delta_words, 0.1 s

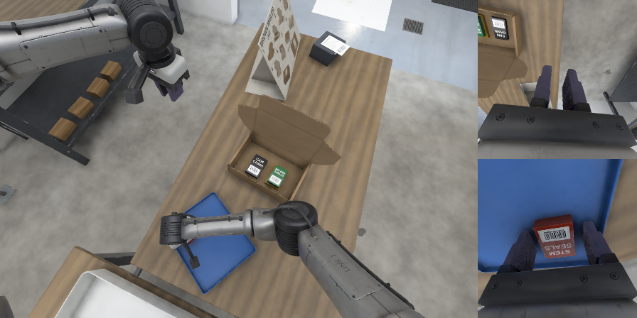R -179 797 43, 0 100 0, -76 0 -65, 69. L -164 424 354, -3 100 0, -85 -3 52, 20. Base. Head 3 68. Camera 1618, 0 93 38, 100 0 0

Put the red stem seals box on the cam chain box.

R right 0 tipaway 0 close 34 B500500500
